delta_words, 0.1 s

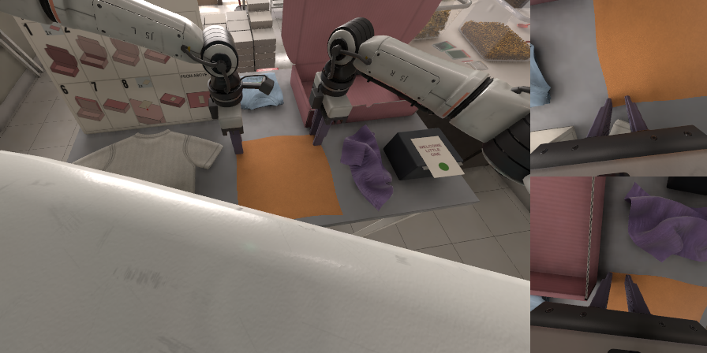R 153 450 375, 0 100 -1, 14 0 -99, 30. L -79 449 344, 0 100 0, 15 0 -99, 30. Base. Head 15 62. Camera 1265, 0 88 47, 100 0 0

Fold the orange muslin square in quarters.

R down 1 L right 0 B500500500
